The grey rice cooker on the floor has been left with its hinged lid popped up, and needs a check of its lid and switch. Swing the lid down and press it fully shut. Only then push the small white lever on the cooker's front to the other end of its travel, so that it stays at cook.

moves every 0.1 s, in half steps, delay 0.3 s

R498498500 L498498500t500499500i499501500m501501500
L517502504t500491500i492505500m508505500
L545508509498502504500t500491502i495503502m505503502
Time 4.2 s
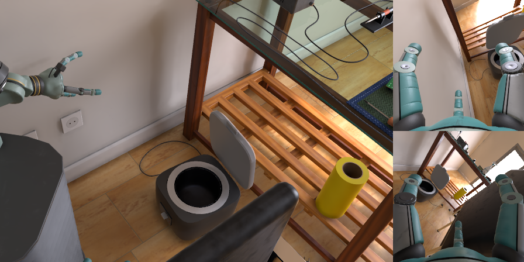C549 R482731341550508586585477453142t500418647i571541647m429541647e414703236 L433748508570536561569487429142t500582647i571459647m429459647e333731434

L582514515499504506500t500486504i482510505m518510505
L613520519499506510500t500498499i497502499m503502499
L633524521499506512500t500502498i500500498m500500498e624574578
L646524523500506514500t500504498i505497497m495497497e641568584
L654524523498508514500t500499499i501499498m499499498e649558584
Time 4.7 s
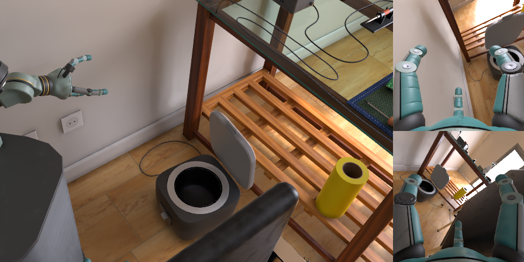C549 R482731340550508586585477453142t500418647i571541647m429541647e414703236 L441750509570538560568488428123t500570649i560465650m440465650e338735437

L658522522500508516500t500491502i489506502m511506502e654546579
L657522520500510516500t500480501i474515501m526515501e655532573
L657522518500510516500t500500499i501499499m499499499e655520567
L657522516502512518500t500506498e654508561
L659522514502514518500e652496557
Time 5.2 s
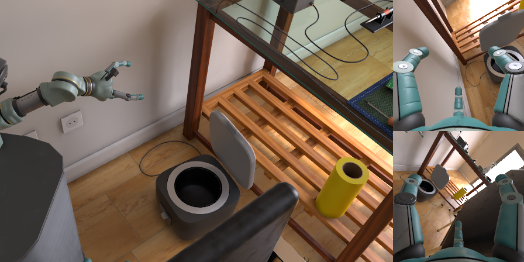C549 R482731341550508586585477453142t500418647i571541647m429541647e414703236 L471756514569545557565495424116t500567648i557467648m443467648e365749453

L658520512504516518500e649486553
L658518508504518518500i502499500m498499500e647476550
L657516504508520517500e644466544
L659514500510524519500
L656512494512528519500
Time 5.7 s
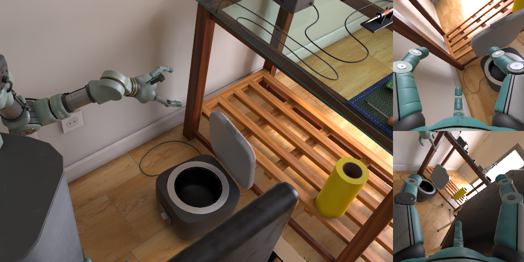C549 R482731341550508586585477453142t500418647i571541647m429541647e414703236 L504761517568553551558504419123t500570647i560465646m440465646e397750465

L652510489514532518500
L633506483516532518500
L606500480516530514500
L570498482511522511500
L537496490507514505500e533476508
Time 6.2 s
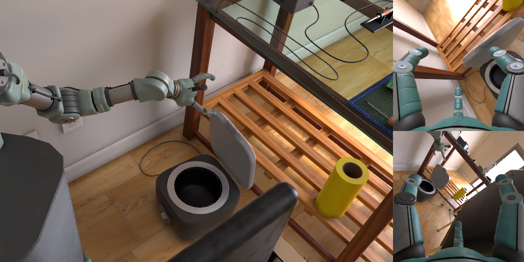C549 R482731341550508586585477453142t500418647i571541647m429541647e414703236 L536765516569558544542517411123t500570646i560465647m440465647e425742473

Le513488507
hold
hold
hold
hold
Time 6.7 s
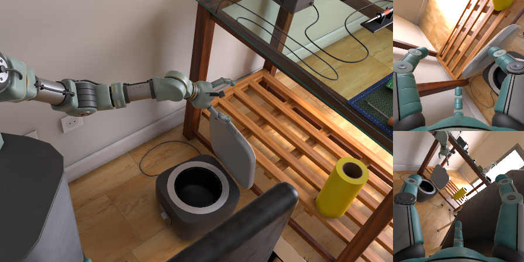C549 R482731341550508586585477453142t500418647i571541647m429541647e414703236 L548765513570560539529526408123t500570646i560465647m440465647e438735475

hold
L498494498
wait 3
L498496500
R498502500 L498500500
R498512500e502516502 L498512500e502514500
R498530500e502532502 L498528500e502532500
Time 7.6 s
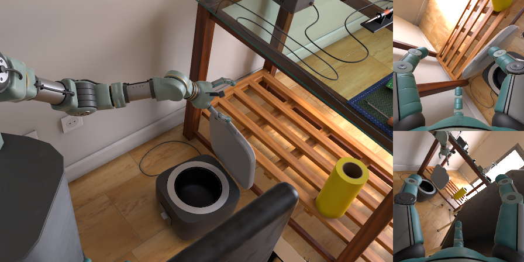C549 R482731341550508586585477453142t500418647i571541647m429541647e414703235 L548765513570560539529525408123t500570646i560465647m440465647e438735475

R498548500e502550502 L498548498e502548500
R500562500e504558504 L498562500e502556498
R500564500e504560504 L498564500e502558496
R498560500e504558502 L498560500e504556498
R498554500e502556502 L498552498e504556498
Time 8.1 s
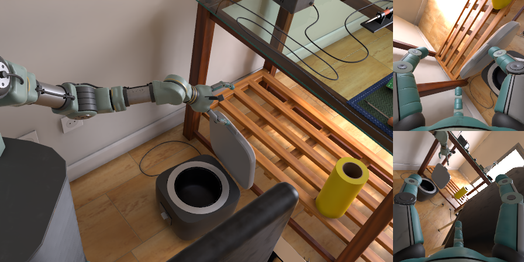C549 R482736341550508586585477453142t500418647i571541647m429541647e414707236 L548770513570560539529525408123t500570646i560465647m440465647e438739475

R498550500e502554500 L498548500e504554500
R498552500e502554500 L498550500e504554500
R498552500e502554500 L500550500e504554500
R498550500e502554500 L500550500e504554500
R498548500e502554500 L500548500e504554500
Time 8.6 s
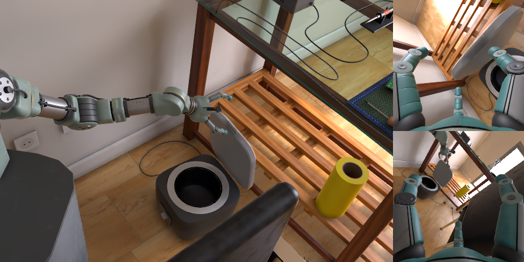C549 R482749341550508586585477453142t500418647i571541647m429541647e414719236 L548783513570560539529525408123t500570646i560465647m440465647e438750475

R498540500e500552498 L498540500e502552502
R498528500e500540498 L498526498e502540502
hold
hold
hold
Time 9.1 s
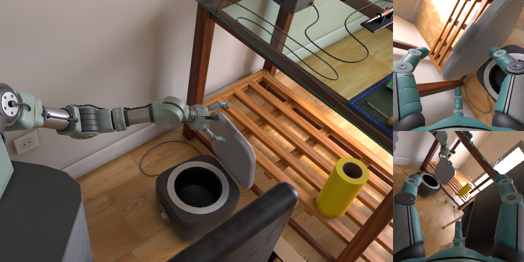C549 R482759341550508586585477453142t500418647i571541647m429541647e414729236 L548793513570560539529525408123t500570646i560465647m440465647e438762475

hold
L513518509
L528538517
L535560520
L528570515
L509564505
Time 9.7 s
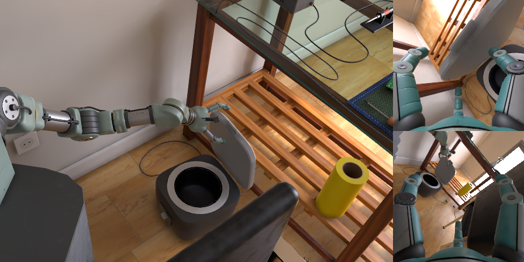C549 R482760341550508586585477453142t500418647i571541647m429541647e414732236 L549795514570560539529526408123t500570646i560465647m440465647e438764475

L491548491498498498500
L471528475496498498500
L453514463492498497500
L432514449487496495500
L416516437485496494500i496503501e404558485
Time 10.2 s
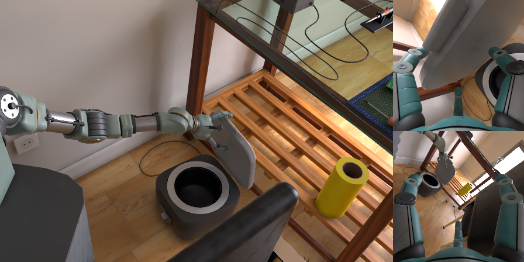C549 R482760341550508586585477453142t500418647i571541647m429541647e414732236 L552808515570560539530525408124t500570646i561464647m440465647e444763472

L403526425483494492500i495503501e392562474
L396536419481494492500i494504502e387560467
L394548418479494492500i493504502
L396556419479494492500i493504502
L401568423479492492500
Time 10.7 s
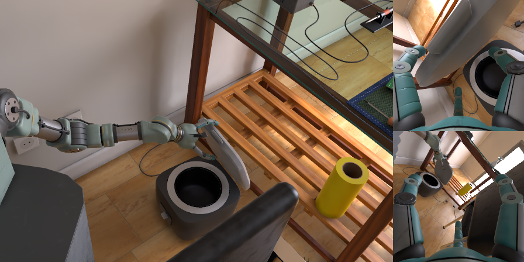C549 R482760341550508586585477453142t500418647i571541647m429541647e414732236 L538811504572560535533515407126t500570646i564463646m440465647e429772469

L405578426479492492500i495502501
L412590432477492493500
L420598437477494493500
L429608444477494493500i498501500e444516452
L438612449479494492500e461512458
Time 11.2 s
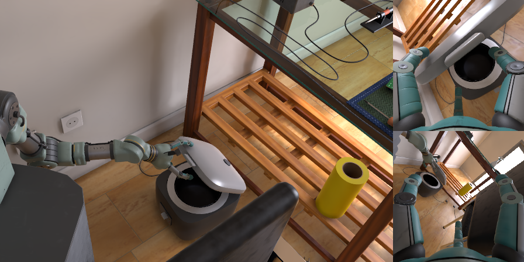C549 R482760341550508586585477453142t500418647i571541647m429541647e414732236 L518824488574561530538500407122t500570646i559466647m440465647e408783458

L451610455479494494500i500500499e478510466
L462604464481494494500i501499500e495508474
L471590473483494496500i502499500
L478576480485494496500i502499500
L484558486490496497500i502499500
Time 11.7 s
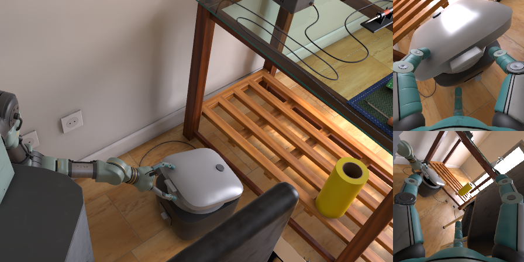C549 R482760341550508586585477453142t500418647i571541647m429541647e414732236 L505846477575561524541484410121t500570646i557467647m440465647e397786448

L491540491492498499500
L495526494
L496516498496500498500
L498510498
L498508498
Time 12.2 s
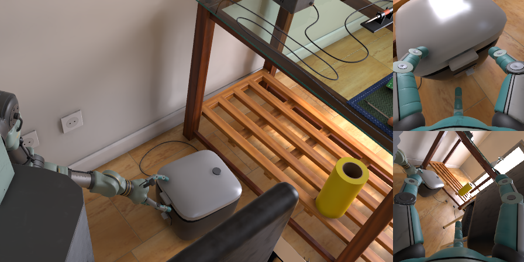C549 R482760341550508586585477453142t500418647i571541647m429541647e414732236 L501860473576561521544475413124t500570646i560465647m440465647e398787446

L500508498
L498508498498500500500
L500508498
L498508500
L500510500
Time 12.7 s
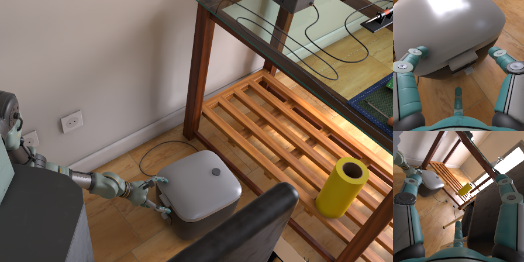C549 R482760341550508586585477453142t500418647i571541647m429541647e414732236 L501863473577561520543474414124t500570646i561465647m440465647e400787446

L500510500i497500500
L500508500
Li494499501
hold
Li492499502
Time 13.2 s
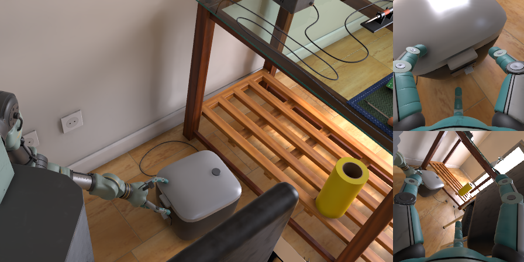C549 R482760340550508586585477453142t500418647i571541647m429541647e414732236 L501864473577561520543474414126t500570646i565466646m440465647e401787446

Li491498502
hold
L496498498496500502500t500509500i498493503m492496500
L491486493494500505500t500512500i503491503m489494500
L482474486489498507500i504490502
L473462475483498510500i502493500
L463464458476498515500i502500499
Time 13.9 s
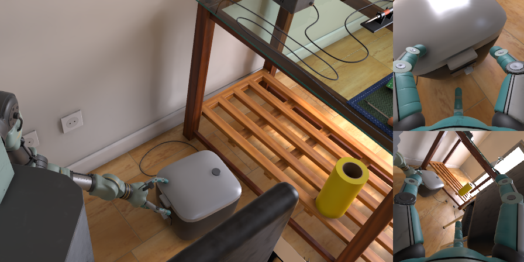C549 R482760340550508586585477453142t500418647i571541647m429541647e414732236 L501864473577561520544474414134t500575647i566463647m436463647e401787446

L455480439470498522500i502503499e450494504
L460502428467496526500i502504499e474498499
L473526425465494528500
L494540432463492528500
L515550440463492530500
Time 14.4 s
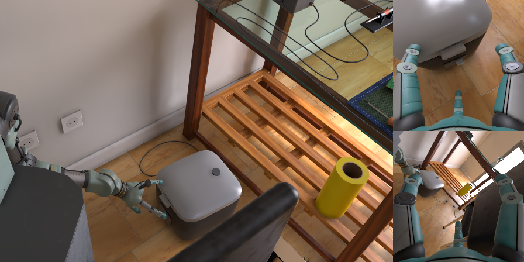C549 R482760341550508586585477453142t500418647i571541647m429541647e414732236 L494859465570571512548467419142t500582646i570457647m429459647e392787446

L533550452465492530500
L546550460467492532500
L547550472473494527500
L540550483480494520500
L527548491487496514500
